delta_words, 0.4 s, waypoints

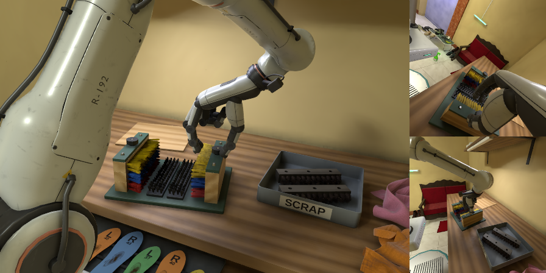R 29 329 741, -10 99 3, -97 -10 24, 45, tips 23 33 176, 33 99 178, 9 99 177, -14 57 94, -30 55 84. Base. Camera 461, 1 38 93, 100 -4 0

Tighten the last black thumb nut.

R right 18 down 5 away 21 tipnear 1 tipright 3 close 1t499501500i500500500m500500500r500499500l500500500 B500500500
